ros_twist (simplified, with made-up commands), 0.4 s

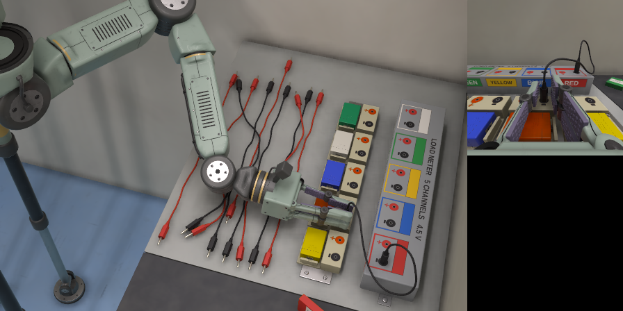R 836 -162 56, 94 -32 -9, -32 -95 0, 22. Base. Camera 621 -873 1084, 1 64 -77, 100 -2 -1

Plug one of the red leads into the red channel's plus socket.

twist: {linear: {x: -0.048, y: 0.016, z: 0.014}, angular: {x: 0.02, y: 0.00, z: -0.02}}
gripper: {position: 0.022}
cmd_vel: {linear: {x: 0.000, y: 0.000}, angular: {z: 0.000}}
